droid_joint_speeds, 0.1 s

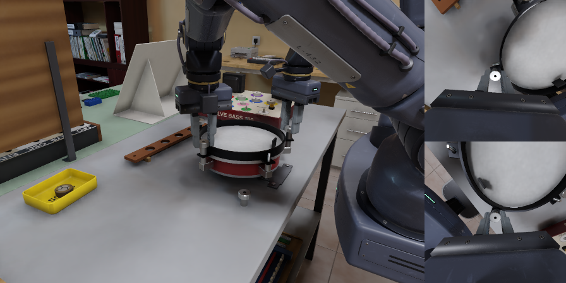R joints -59 31 -33 125 -2 38 147, 320 -60 104, 0 0 -100, 89 -45 0, 23. L joints 22 46 51 102 -58 69 -166, 458 128 105, 0 0 -100, -66 -75 0, 23. Torso joints 498. Base. Camera 141 644 369, 45 -79 -40, -87 -50 1

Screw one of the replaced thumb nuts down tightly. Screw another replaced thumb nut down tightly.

[0.00, 0.00, 0.00, 0.00, 0.00, 0.00, 0.00, 0.69, 0.00, 0.00, 0.00, 0.00, 0.00, 0.00, 0.00, 0.69, 0.000, 0.000, 0.000, 0.00]
